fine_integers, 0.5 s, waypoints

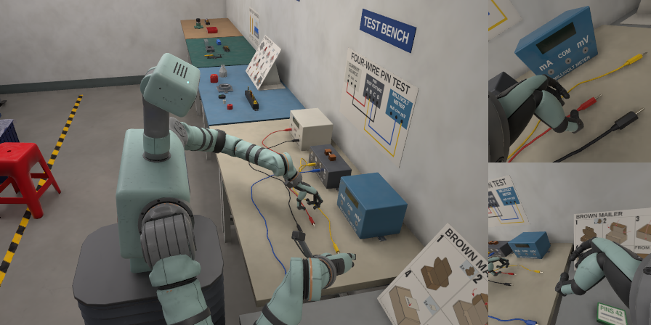R 419 -250 1055, 12 78 -61, 99 -15 0, 17, tips 14 19 90, 14 60 91, 6 37 62. L 531 160 854, -3 -33 -94, -100 2 3, 16, tips 14 -19 90, 14 -60 92, 5 -36 62. Base. Camera 97 -833 1709, 16 84 -52, 98 -20 -1
41878,-24993,105498,-18225,-15583,-8939,1726,1404,1863,9008,1440,5996,9148,564,3702,6184,53117,16006,85392,20174,-20380,3086,1623,1374,-1929,9027,1382,-6000,9174,488,-3623,6236,0,0,0

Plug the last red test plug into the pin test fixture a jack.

41877,-24879,105524,-18218,-15579,-8940,1741,1408,1859,9001,1437,6001,9144,565,3716,6147,53119,15971,84132,20210,-20389,3066,1681,1363,-1922,9028,1422,-5942,9153,484,-3624,6284,-6,-1,0
